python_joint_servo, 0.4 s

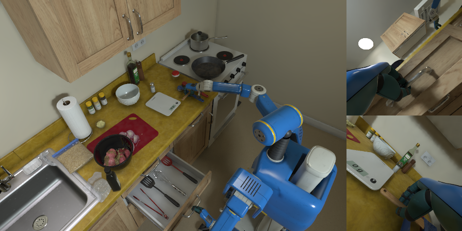R joints 71 59 -59 78 51 -49 44, 786 -265 333, 32 0 -95, 95 0 32, 12, tips 15 32 124, 21 59 125, 4 60 125. L joints 5 62 -94 104 -94 -100 139, 308 292 32, 90 1 -43, -43 -1 -90, 0, tips 15 -43 123, 21 -51 126, 4 -47 122. Torso joints 495. Base. Camera 0 738 1513, 46 -49 -74, -77 -64 -6
right.servo_j([1.235, 1.026, -1.033, 1.357, 0.893, -0.862, 0.776])
right.gripper.move(0.012)
right.move_thumb(0.015, 0.032, 0.124)
right.move_index(0.021, 0.059, 0.125)
right.move_middle(0.004, 0.060, 0.125)
left.servo_j([0.084, 1.085, -1.637, 1.810, -1.638, -1.750, 2.417])
left.gripper.move(0.000)
left.move_thumb(0.015, -0.043, 0.123)
left.move_index(0.021, -0.051, 0.126)
left.move_middle(0.004, -0.047, 0.122)
torso.move(0.495)
base.move(0.000, 0.000, 0.000)

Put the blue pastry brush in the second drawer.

right.servo_j([1.265, 1.034, -1.020, 1.357, 0.923, -0.894, 0.751])
right.gripper.move(0.000)
right.move_thumb(0.016, 0.044, 0.121)
right.move_index(0.021, 0.052, 0.123)
right.move_middle(0.004, 0.055, 0.123)
left.servo_j([0.083, 1.087, -1.639, 1.805, -1.639, -1.751, 2.416])
left.move_thumb(0.018, -0.072, 0.108)
left.move_index(0.018, -0.022, 0.109)
left.move_middle(0.005, -0.040, 0.118)
